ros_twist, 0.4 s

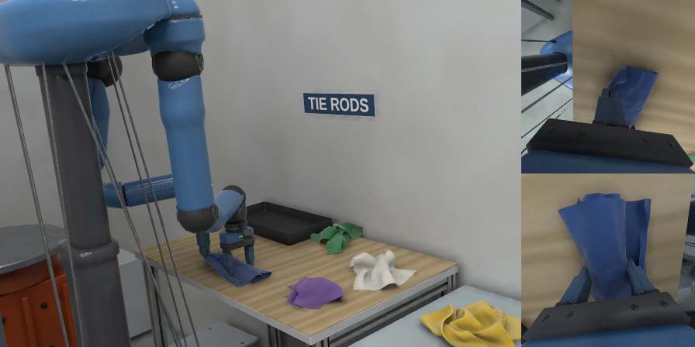R 330 -6 874, 0 0 -100, -100 4 0, 63. L 282 111 919, 0 0 -100, 100 -2 0, 2. Base. Camera -632 -1452 1544, 58 78 -22, 79 -61 -9

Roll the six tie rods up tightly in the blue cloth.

right_twist: {linear: {x: -0.011, y: 0.000, z: 0.000}, angular: {x: 0.00, y: 0.00, z: 0.00}}
right_gripper: {position: 0.056}
left_twist: {linear: {x: 0.000, y: 0.000, z: 0.000}, angular: {x: 0.00, y: 0.00, z: 0.00}}
left_gripper: {position: 0.003}
cmd_vel: {linear: {x: 0.000, y: 0.000}, angular: {z: 0.000}}
